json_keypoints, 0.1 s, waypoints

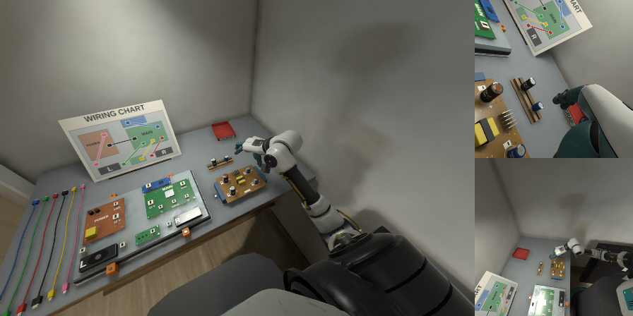R 482 -286 144, 30 -6 -95, 81 55 22, 96, tips 15 -12 123, 24 105 124, 6 106 125, -10 40 66, -21 39 60. Base. Head -25 45. Camera 73 -39 636, 63 -30 -72, -42 -91 1
{"arm": {"points": [445.8, -278.0, 258.1, 435.5, -317.4, 131.2, 529.0, -253.7, 156.8], "thumb": [15.1, -12.3, 123.0], "index": [24.0, 105.4, 124.4], "middle": [5.9, 106.3, 125.3], "ring": [-9.8, 40.2, 66.1], "little": [-21.4, 38.7, 59.7]}, "base": [0.0, 0.0, 0.000], "head": [-0.436, 0.784]}

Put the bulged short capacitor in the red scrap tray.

{"arm": {"points": [442.8, -277.8, 256.4, 435.6, -317.7, 130.4, 524.2, -253.6, 154.8], "thumb": [15.1, -3.3, 124.0], "index": [24.0, 93.4, 125.3], "middle": [5.9, 97.3, 125.3], "ring": [-9.9, 40.2, 65.9], "little": [-21.3, 38.9, 59.4]}, "base": [0.3, -0.5, 0.000], "head": [-0.437, 0.783]}
